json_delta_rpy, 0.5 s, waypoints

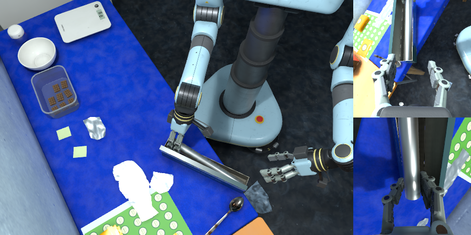R 463 -221 65, 38 -7 -92, 89 -23 38, 31. L 488 82 133, 11 -72 -68, -90 22 -38, 66. Camera 795 -134 1070, -39 -10 -91, -24 97 -1

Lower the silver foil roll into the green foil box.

{"right": {"position": {"x": -0.5, "y": -0.3, "z": 0.0}, "rotation": {"roll": -0.1, "pitch": 0.0, "yaw": 0.0}, "grip": 0.45}, "left": {"position": {"x": 0.0, "y": -0.2, "z": 0.0}}}
